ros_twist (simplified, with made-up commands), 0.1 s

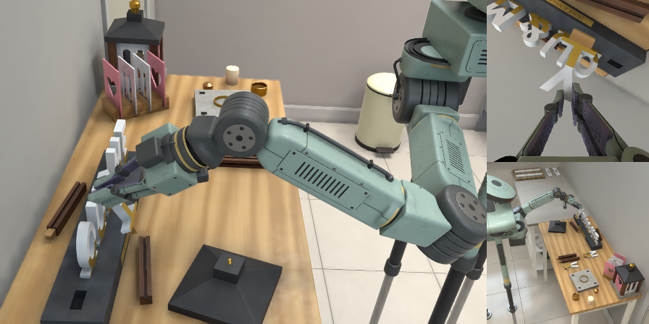R 819 305 1000, 80 -15 -59, -18 87 -46, 12. Base. Camera 673 947 1489, -7 -83 -55, -100 4 7

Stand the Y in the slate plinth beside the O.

twist: {linear: {x: 0.031, y: 0.181, z: 0.058}, angular: {x: 0.12, y: -0.72, z: -0.03}}
gripper: {position: 0.000}
cmd_vel: {linear: {x: 0.000, y: 0.000}, angular: {z: 0.00}}
